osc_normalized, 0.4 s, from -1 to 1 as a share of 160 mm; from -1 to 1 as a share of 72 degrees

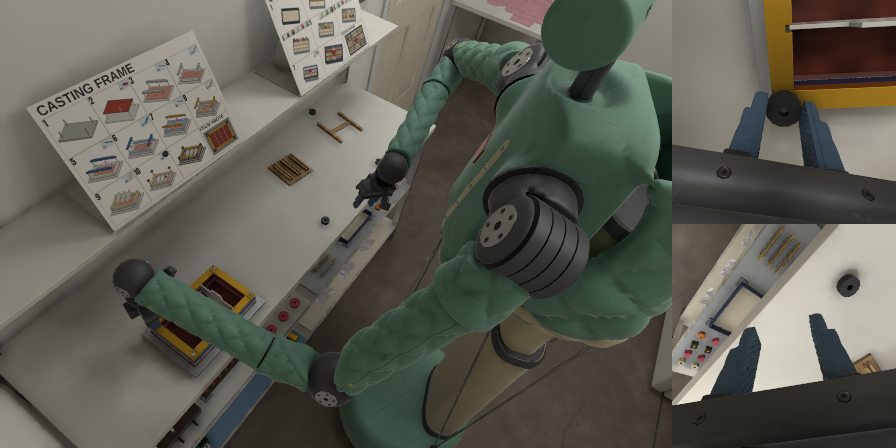R 385 -254 932, 28 -8 -96, 76 63 17, 45. L 801 326 902, 0 -1 -100, -84 55 -1, 29. Base. Camera 308 741 2027, 10 -62 -78, -95 -29 12

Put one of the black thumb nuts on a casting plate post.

[0.000, 0.000, 0.000, 0.000, 0.000, 0.000, 0.19, 0.004, 0.000, -0.002, 0.002, 0.001, -0.700, 0.55, 0.000, 0.000, 0.000]
